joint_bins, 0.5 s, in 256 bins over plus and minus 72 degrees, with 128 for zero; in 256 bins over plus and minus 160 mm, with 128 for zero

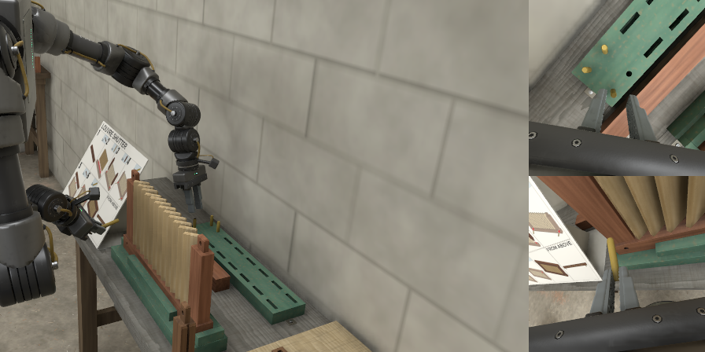R joints 9 19 -98 116 56 -47 -157, 271 43 138, 58 54 -61, 43 -84 -34, 8. L joints 68 30 -102 80 -48 -14 -92, 563 201 109, 17 -20 -97, -72 -69 1, 28. Torso joints 919. Base. Camera 214 -1238 790, 34 87 -35, 94 -33 10

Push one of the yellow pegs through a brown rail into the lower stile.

125 114 134 110 135 114 128 0 128 128 128 128 128 128 128 66 128 128 128 128
